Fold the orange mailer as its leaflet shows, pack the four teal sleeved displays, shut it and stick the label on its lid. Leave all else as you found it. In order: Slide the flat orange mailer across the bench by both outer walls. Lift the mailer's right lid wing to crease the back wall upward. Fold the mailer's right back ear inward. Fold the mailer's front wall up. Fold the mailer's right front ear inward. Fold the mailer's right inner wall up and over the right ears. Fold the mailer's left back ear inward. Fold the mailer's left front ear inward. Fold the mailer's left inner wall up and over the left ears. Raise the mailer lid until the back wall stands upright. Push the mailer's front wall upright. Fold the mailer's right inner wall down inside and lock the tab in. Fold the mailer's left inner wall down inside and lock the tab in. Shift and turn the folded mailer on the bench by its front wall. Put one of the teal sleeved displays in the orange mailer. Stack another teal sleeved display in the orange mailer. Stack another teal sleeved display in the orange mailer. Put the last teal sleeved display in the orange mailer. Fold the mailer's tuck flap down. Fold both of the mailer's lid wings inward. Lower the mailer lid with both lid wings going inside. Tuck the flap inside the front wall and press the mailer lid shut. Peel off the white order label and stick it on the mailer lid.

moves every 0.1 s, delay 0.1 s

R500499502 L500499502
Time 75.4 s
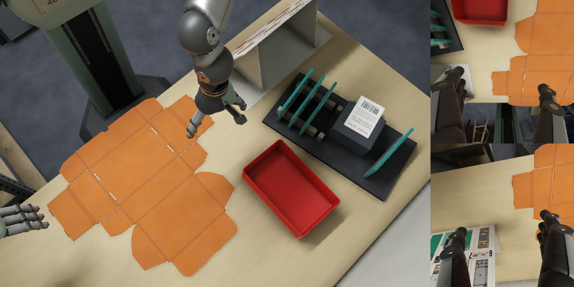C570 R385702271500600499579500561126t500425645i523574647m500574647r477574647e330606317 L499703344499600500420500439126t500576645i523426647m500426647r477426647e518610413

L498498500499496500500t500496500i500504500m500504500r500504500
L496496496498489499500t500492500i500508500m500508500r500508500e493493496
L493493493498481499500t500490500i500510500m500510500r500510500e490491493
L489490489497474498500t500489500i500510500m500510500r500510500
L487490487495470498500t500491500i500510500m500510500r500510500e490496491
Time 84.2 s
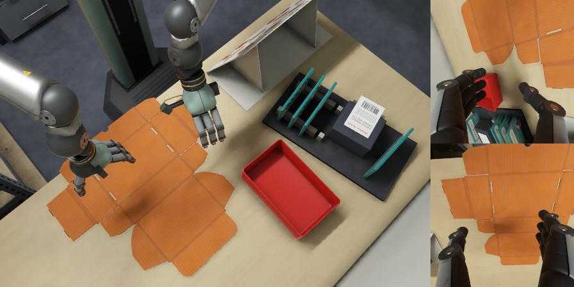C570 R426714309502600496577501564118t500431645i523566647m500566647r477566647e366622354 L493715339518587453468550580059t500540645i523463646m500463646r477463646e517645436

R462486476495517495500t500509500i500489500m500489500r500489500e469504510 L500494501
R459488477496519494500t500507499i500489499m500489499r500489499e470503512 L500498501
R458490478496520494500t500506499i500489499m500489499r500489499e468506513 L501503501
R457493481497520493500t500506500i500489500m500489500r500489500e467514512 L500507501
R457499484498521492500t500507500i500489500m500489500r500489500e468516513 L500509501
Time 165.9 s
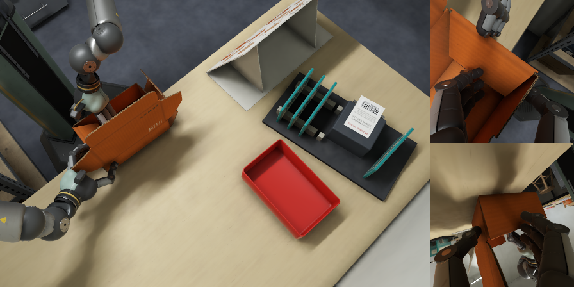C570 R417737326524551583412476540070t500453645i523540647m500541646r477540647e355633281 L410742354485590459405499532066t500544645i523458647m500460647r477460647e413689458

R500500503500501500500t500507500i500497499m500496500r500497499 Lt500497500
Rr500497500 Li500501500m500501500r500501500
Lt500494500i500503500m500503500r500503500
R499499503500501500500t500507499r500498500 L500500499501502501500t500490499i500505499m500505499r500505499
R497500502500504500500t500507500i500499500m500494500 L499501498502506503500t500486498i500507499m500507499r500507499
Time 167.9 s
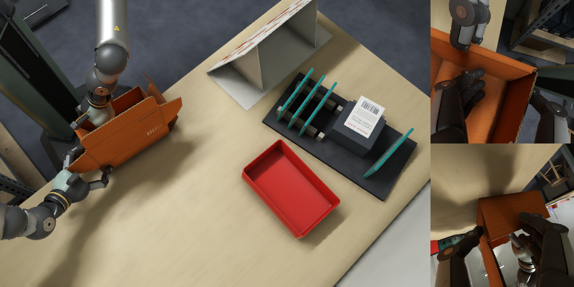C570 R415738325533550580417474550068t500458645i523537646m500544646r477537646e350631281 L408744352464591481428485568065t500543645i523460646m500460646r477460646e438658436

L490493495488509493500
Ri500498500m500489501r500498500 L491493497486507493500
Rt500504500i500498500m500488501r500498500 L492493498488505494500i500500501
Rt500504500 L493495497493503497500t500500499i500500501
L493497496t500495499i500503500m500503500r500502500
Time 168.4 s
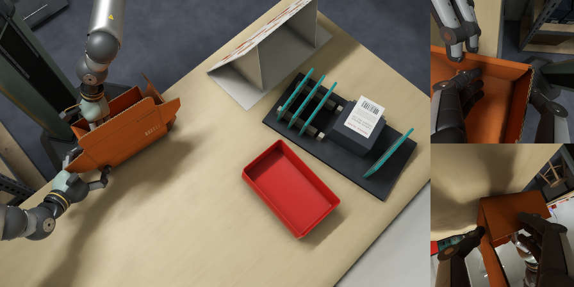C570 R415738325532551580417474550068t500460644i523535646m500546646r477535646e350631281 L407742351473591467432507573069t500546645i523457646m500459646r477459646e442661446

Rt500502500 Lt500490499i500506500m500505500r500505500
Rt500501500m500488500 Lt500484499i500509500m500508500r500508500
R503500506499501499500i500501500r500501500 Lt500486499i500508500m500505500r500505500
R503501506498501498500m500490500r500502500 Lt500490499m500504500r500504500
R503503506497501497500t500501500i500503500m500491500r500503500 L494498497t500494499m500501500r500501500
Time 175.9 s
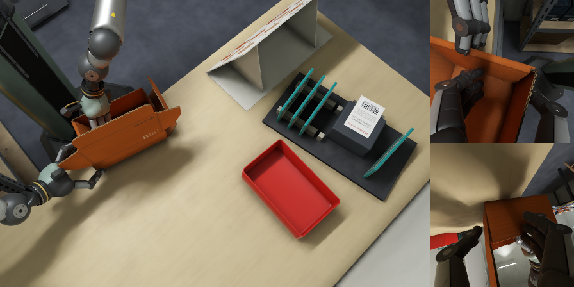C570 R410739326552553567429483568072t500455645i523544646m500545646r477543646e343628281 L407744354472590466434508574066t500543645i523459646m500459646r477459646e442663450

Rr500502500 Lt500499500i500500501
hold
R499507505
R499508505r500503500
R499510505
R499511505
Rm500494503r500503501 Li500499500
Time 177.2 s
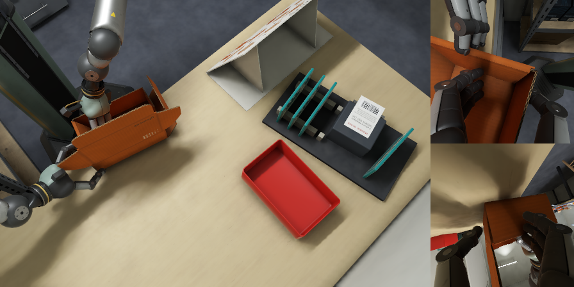C570 R410740326551552568429481568073t500455645i523544646m500545646r477543647e344628281 L407744354472590466434508575066t500543645i523459646m500459646r477459646e442663450

R499500507500501501500t500511499i500494500m500494500r500495499 L498499499502501502500t500499500i500501500m500501500r500501500
R499496506501500501500t500513499i500493500m500493501r500494500 L498498499505501504500t500492499i500504500m500504500r500504500
R500494506502499501500t500518497i500489499m500490500r500490499 L497496500508501505500t500484498i500508500m500508500r500507500
R500495506502499501500t500497500i500501500m500497500r500501500 L497495500509501506500t500478496i500511499m500510499r500510499
R500497506i500503500m500497500 L496495499508501505500
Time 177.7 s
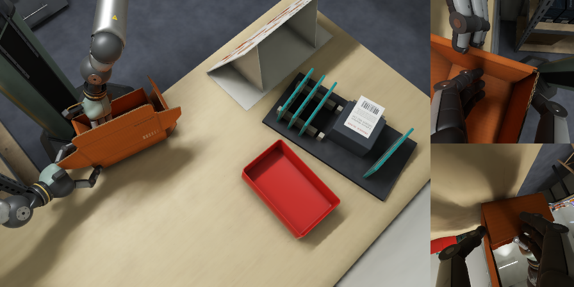C570 R410739327548551571429475566060t500464644i523535646m500542646r477535646e344628281 L407744355467591474434498575058t500540645i523460646m500464646r477464646e441661444

Rt500492501m500497501 L496496499506501504500t500483497i500513499m500507499r500507499
R503499504500499499500t500495501 L497498497503500503500t500489498i500512500m500503500r500503500
R506499503500497500500m500497501 L498499496501498501500t500494499i500510500m500500501r500500501
R509499503500495500500 L499499495500496501500t500497500i500508501m500498501r500498501
R511499502500494500500t500505500i500498500m500497500r500498500 L500499494500496501500t500499500i500506501m500497501r500497501
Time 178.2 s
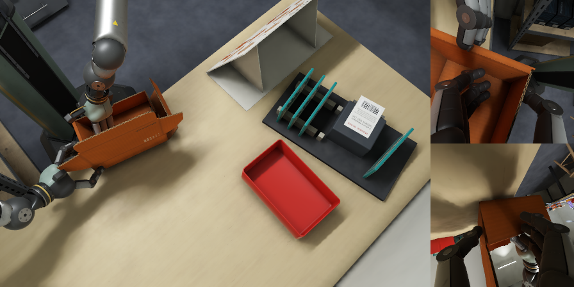C570 R411738326545551573427475563069t500455645i523539646m500541647r477540646e345628281 L407743354464591478431490571045t500533644i523462646m500471646r477470646e440660441

R511499502500494500500t500513499i500494500m500494500r500494500 L500499494500496501500t500499500m500497500r500497500
R511499501501494500500t500520497i500490499m500490499r500490499 L500499494500495500500t500499500i500504500
R511499502501494500500t500520497m500488499 L500499494500495500500t500499500m500498500r500498500
R511499502500494500500t500515498i500494500r500493500 L500499494500495501500t500499500
R511499502500494500500t500508499i500498500m500488499r500497500 L501499494500494501500m500499500r500499500
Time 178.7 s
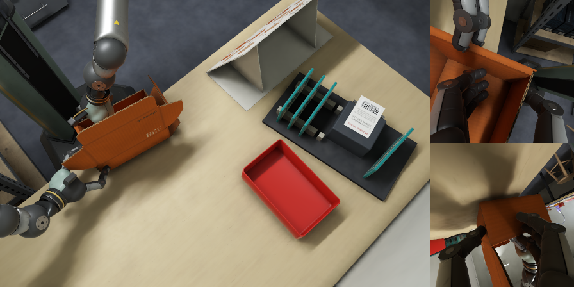C570 R416738324535551578419475553061t500465644i523530645m500543646r477532646e350631281 L409743351467591475423489563051t500536645i523465646m500467646r477467646e439661442

R511499502501494500500t500502500i500502501m500491500r500500501 L502499494500494500500t500499499m500499500
R511499503501494500500 L501499493500494500500r500499500
R510500503500495500500t500501500r500501500 L501499494500495500500
R509499503500496500500t500499500i500502500m500494500 L500499495499496500500t500498500i500501501
R507499504500497501500i500502500r500501500 L499499495499497501500m500499500
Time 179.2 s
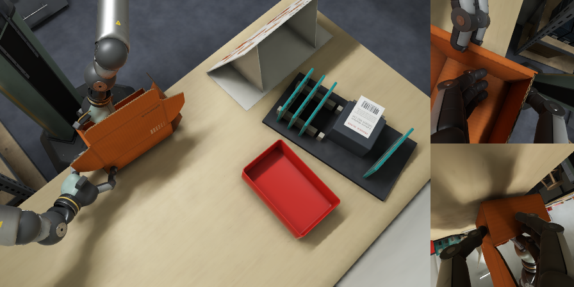C570 R421738323527551582413476544060t500464645i523532646m500541646r477532647e356635282 L411743349470591472417489554053t500538645i523465646m500467646r477466646e439662442

Rt500499500r500502500 Lt500498500
Ri500502500
hold
Rm500495500
R501499506501501500500t500500501
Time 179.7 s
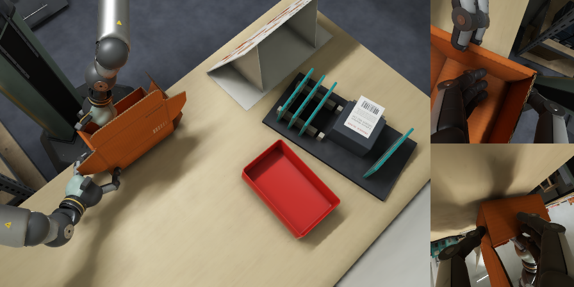C570 R422738323525551582413475542062t500461645i523534646m500541646r477534646e358635282 L412743349470591471415489552055t500538645i523464646m500466646r477466646e439662442

R500499506503503498500i500502500m500496500r500502500 L497499499501501502500t500499500i500500501m500498500r500498500
R499500506506504496500t500499500i500504500m500498500r500504500 L497499500502501503500t500501500i500498500m500496500r500496500
R498501506509506495500t500499500i500505500m500499501r500505500 L496500500503501504500t500503500i500497500m500495500r500495500
R497501506510507494500 L497500501504501505500i500497500
R497500505511508493500t500501500m500498501r500503500 L497500501503501504500i500497501r500497500
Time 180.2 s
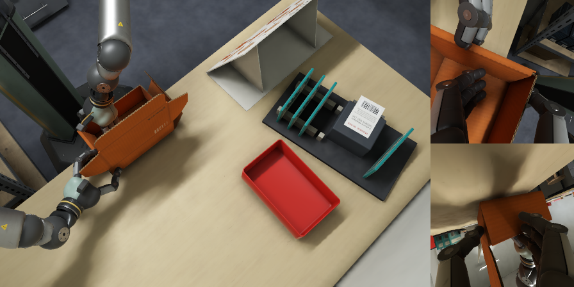C570 R421739323536538585414478546067t500458645i523538646m500542646r477538646e355639283 L411743350465590475416482551062t500541645i523461646m500462646r477462646e438661440

R497500504511508493500 L497500500502501503500
R497500504509507494500m500496500 L496500499501505501500i500498501
R498499504506505496500t500500499m500497500 L496499497500510500500t500501500i500498501m500499500r500499500
R500499505503504498500t500503499i500499500m500498500r500499500 L494498495498513499500i500497501
Rt500509499i500496500m500496500r500496500 L492498493497513498500m500498500r500499500e497486482
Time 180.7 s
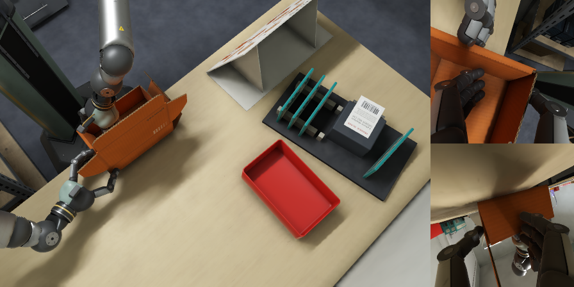C570 R420739323545525586416479550068t500458644i523539646m500543645r477539646e350646286 L411743349463591480423482561064t500542645i523460646m500461646r477460646e437659436

R502498507501503500500t500515499i500493500m500492501r500493500 L491497492496513497500i500497502e497487484
R503498508501504500500t500515498i500493499m500490501r500493499 L490496491495512496500e496492488
R503499508500504500500t500511499 L489496492494510496500i500496502e498496494
R503499509500504500500t500507499i500497500r500497500 L490495493494508497500
Rt500504500i500499501m500487501r500499501 Li500495501
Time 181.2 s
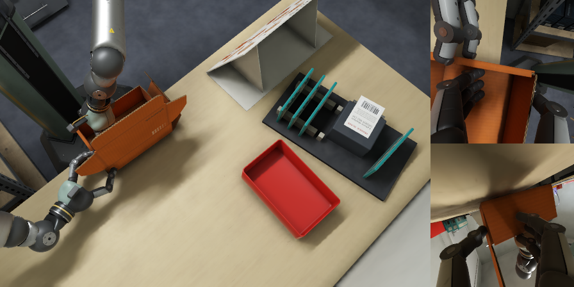C570 R420738323547525585417479552065t500464645i523532646m500547645r477532646e349646286 L410743348467592479432492572066t500544645i523461647m500459646r477460646e438655434

R503501508500504500500t500502500i500500501m500488501r500500501 L494496494497503500500
Rt500501500i500501501m500489501r500501500 Lt500498499i500495500
Rt500501500 L493496494t500498500
Rt500501500i500502501m500490501r500502500 Lt500497500i500494500
hold
Rt500500499 Li500494500
R503502509i500503501 Li500494500
R503503509
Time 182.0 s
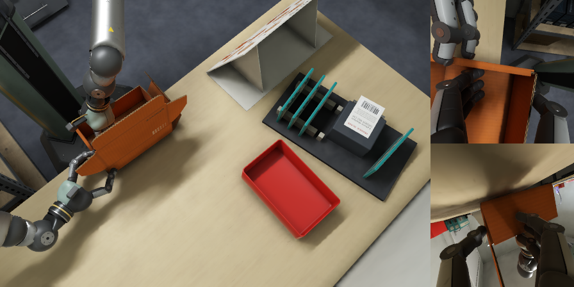C570 R420739322548524584418478553067t500462645i523532646m500547645r477534646e349647286 L410743348467592479431493572065t500543645i523460647m500459646r477460646e438656435

R503505509t500501500i500502500m500491501r500501500 L493496494
R503507509 L493497494t500498500
R503508509 L493498494
R503509508 L493499494
R503509508 L493499493
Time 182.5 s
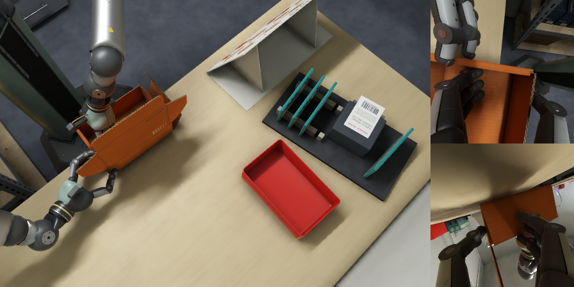C570 R420740323547527584418478553067t500462644i523534646m500547645r477534646e349647286 L410744349468592479431493572065t500542645i523458647m500459646r477460646e438656434

R503509508 L492499492i500497500
L492499492
L492499492
Li500497501
hold
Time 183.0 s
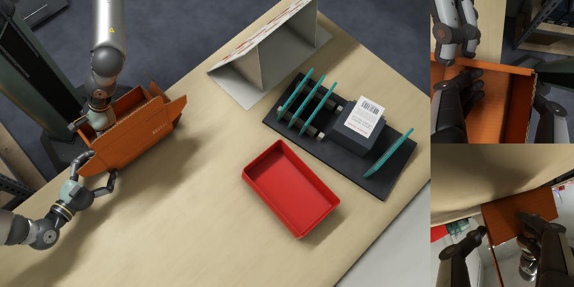C570 R420741323547528584418477553068t500462645i523534646m500548645r477535646e350647286 L410745349468592478431493572065t500542645i523459646m500459646r477460646e437656435

Li500497501
Rt500500501
hold
R502509507
R502510507
R502511507 Li500498502
R502512507
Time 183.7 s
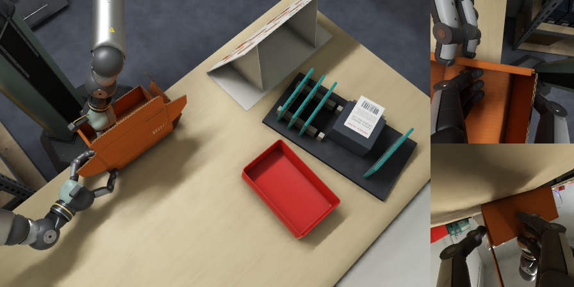C570 R420741323547528584419477553069t500462645i523534646m500548644r477535646e350647286 L410745349468592478431493572065t500542645i523459646m500459646r477460646e437656434

hold
Rt500498499i500504500m500490502r500503500
hold
hold
R500510508t500501500i500499500m500495502r500500501 L492498491t500499500i500500501m500502501r500501501
R498509508t500502500m500491502 Lt500495499i500502500m500502500r500502500
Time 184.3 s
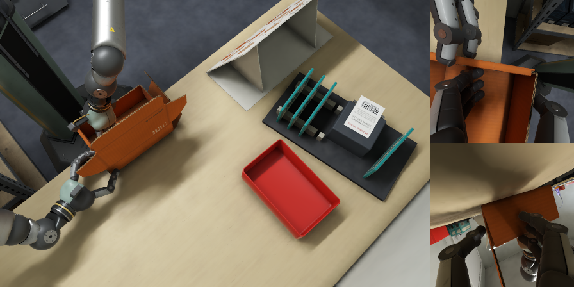C570 R420741323547529584419476553071t500460645i523538646m500549644r477536646e350647286 L410745348468592477431494572066t500543645i523460647m500459646r477460647e437656435

R498508508m500488502 L492498491t500488499i500505500m500506500r500506500
R498507508t500502500m500496502r500499500 L492498493t500480497i500508499m500509499r500509499
R497505507t500508499i500496500m500492502r500496500 L494495497t500483498i500506500m500506500r500506499
R498504507t500512498i500494499m500491502r500495500 L497492502t500489499i500505500m500501500r500501500
R499504506t500508499i500497500r500497500 L502488507t500495499i500504500m500497500r500497500
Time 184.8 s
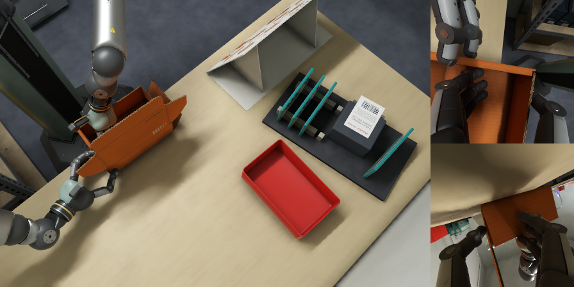C570 R420741323547528584418478553067t500464645i523535646m500548645r477534646e349646286 L410745349467592478431493572053t500538645i523459647m500467646r477468646e438657436

R500504505t500499500i500503500r500501500 L507482512t500498500i500503500m500496501r500496501
Rt500494501i500507501r500504500 L512470516t500496500i500505500m500501500r500502500
R499504504t500493500m500491500r500505500 L515458517t500503500i500501500m500499500r500498500
Rt500494500m500489500r500506500 L516453516t500507500i500497500m500496500r500495500e521477515
Rt500497500m500487500 L513462512e517476510
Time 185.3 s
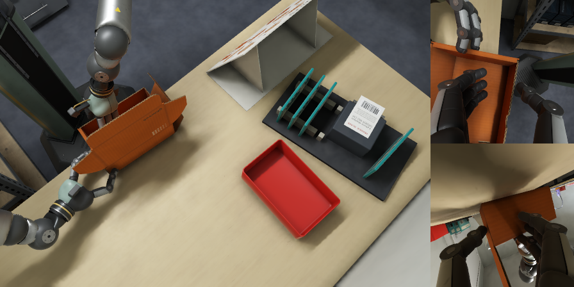C570 R420740323548528583419478554069t500460645i523538647m500547646r477535646e349646286 L417726356467591477433494574054t500536644i523464647m500464646r477464646e448650445

Rm500486500r500506500 L506481506r500496500e509484504
Rm500484500r500507500
Rm500483500
R500499501500500500500m500482500r500507501 L500499501
Rm500482500r500507501
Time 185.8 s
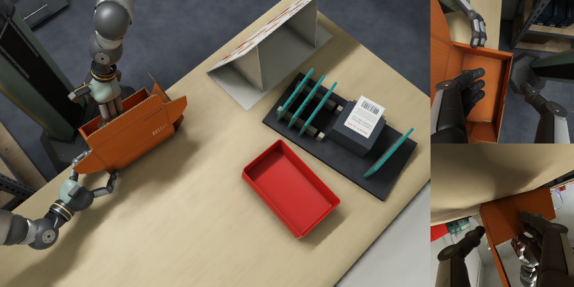C570 R420741323547529583419478554063t500459645i523539647m500539647r477540646e349645285 L418722358466591477433494574063t500541644i523461646m500461647r477460647e451646446

Rr500501500
Rm500497500r500497500
Rm500504500
Rm500509500r500497500
R498501502501501499500m500510500 L499497502
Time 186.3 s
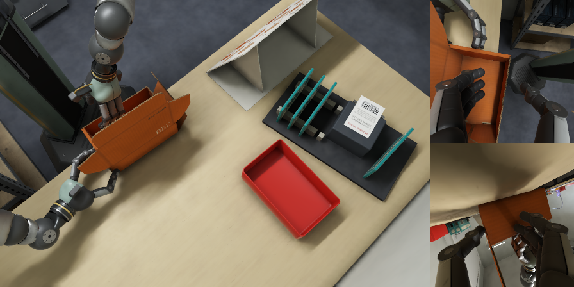C570 R420740323547528583418478554053t500459645i523539647m500530646r477540647e349646286 L419722358466591478433494574063t500541644i523461646m500461647r477460646e451646446

R497504504503502498500 L501493504499499500500t500499500i500501500m500501500r500501500
L508488509496502498500t500498500
R496505504 L516484516493507496500t500493500i500503500m500503500r500503500
L521484521490511496500t500498500i500501500m500501500r500502500
R497503503505502497500 L524488523488512495500r500501500
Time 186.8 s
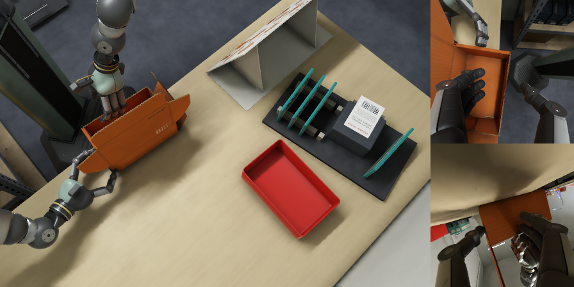C570 R420741323548529583419479554062t500459645i523539647m500538646r477539647e349646285 L424716362468591473438502579059t500538644i523462646m500462647r477462647e456644457

L525491523487513495500
L525491523487513494500
R498503503 L525492523488513494500
L525492524488513495500
L525492523488512495500
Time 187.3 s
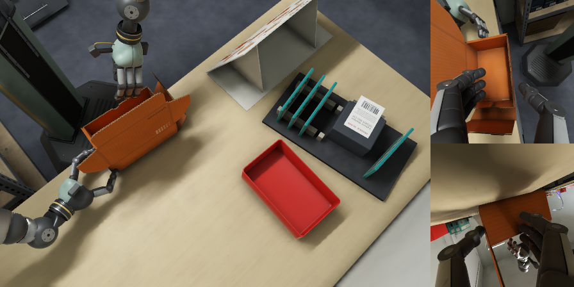C570 R420741323548529583418480554062t500459645i523539647m500538646r477539647e349646285 L438711374469586459460527587059t500539644i523462647m500462647r477462647e460642479

L526492524487512494500e501493536
L525493524487513494500
L525493523488513495500
L524495518488513495500
L522499513488513495500
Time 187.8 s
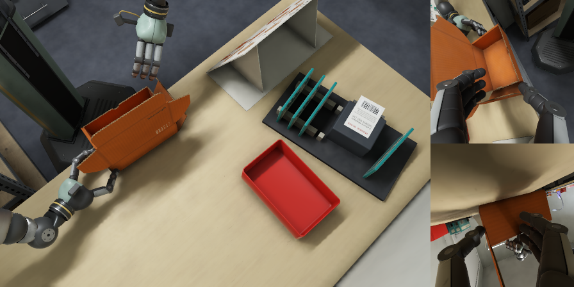C570 R420741323548529583418480554062t500459645i523539647m500538646r477539647e349646285 L453707386465577447485551584059t500539644i523462647m500462647r477462647e460639497

L518504508490514495500
L515506503491515495500
L512507498491516495500
L511509497491516495500
L510510496491515495500
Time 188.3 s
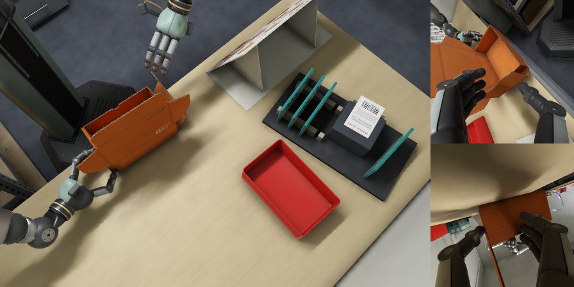C570 R420741323548529583418480554062t500459645i523539647m500538646r477539647e349646285 L463710387455569444515568572059t500539644i523462647m500462647r477462647e461638493

L511510495491515495500
L510510495492516495500
L509511495492516495500
L507517493492515496500
L504522492492514496500
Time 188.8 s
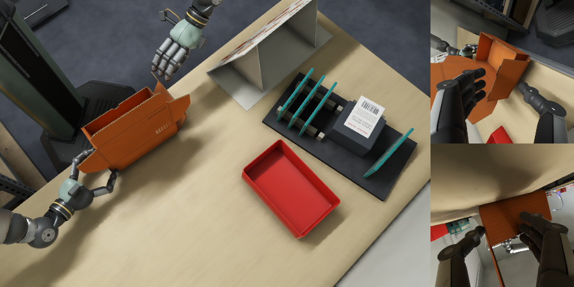C570 R420741323548529583419480554062t500459645i523539647m500538646r477539647e349646285 L468716384445565447537576553059t500539644i523462647m500462647r477462647e462636476

L501522493493512497500
L499518495495509498500
L498511498497505499500
hold
L499500501500500499500i500502500
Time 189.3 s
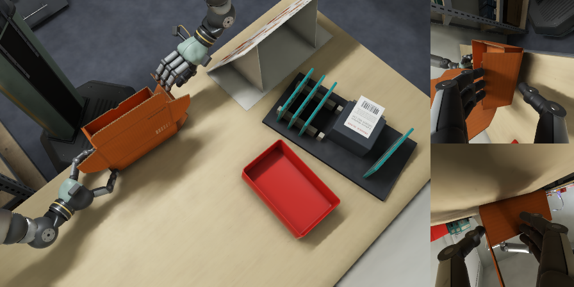C570 R420741323548529583419480554062t500459645i523539647m500538646r477539647e349646285 L468726381438561450548579538059t500539644i523460647m500462647r477462647e459639462

Li500503500
L498499501
hold
L502502500i500504500
L507504498500501500500
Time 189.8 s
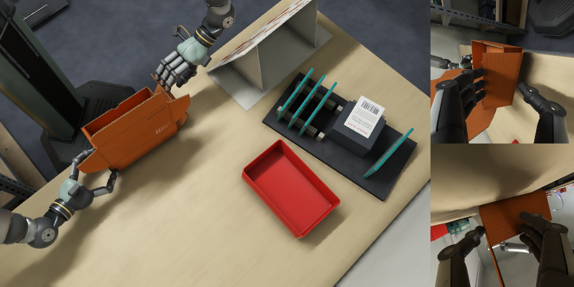C570 R420741323548529583419480554062t500459645i523539647m500538646r477539647e349646285 L469726381439561450548579538059t500539644i523461647m500462647r477462647e459639461

L507505494500502499500
L504505489501503498500i500504500
L495505487
L486502487502500498500i500504500
L481501488504500495500
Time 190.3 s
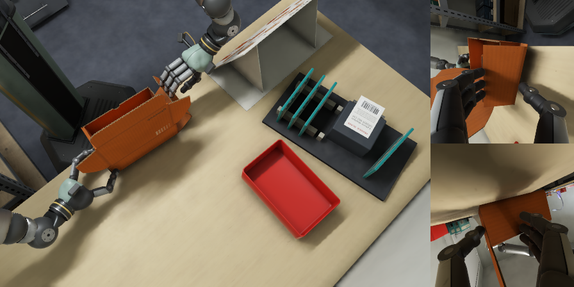C570 R420741323548529583419480554062t500459645i523539647m500538646r477540647e349646285 L470729376438563453550578538059t500539644i523462647m500462647r477462647e455640450

Rr500499500 L481500488506500492500
L481500488508500489500
L482500488510500487500
L484503489511500486500t500501501
L488506492511500486500t500502501i500505499
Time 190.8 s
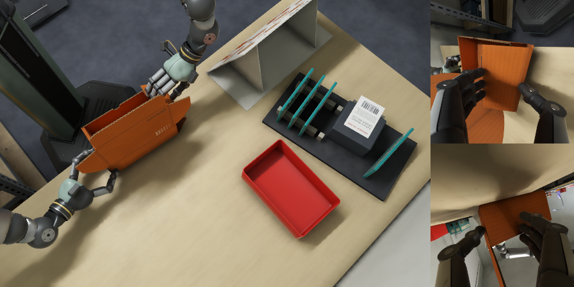C570 R420741323548529583418480554062t500459645i523539647m500538646r477539647e349646286 L461729370452579463563561548058t500538644i523461647m500462647r477462647e458635454

L490509494511500487500i500506499
L491511494511500487500t500502501i500503499m500501500
L491514495511501487500t500501501i500502499
L491517495510501487500t500496501i500503500m500502500r500503500
L491521495510501488500t500487499i500507499m500507499r500507499
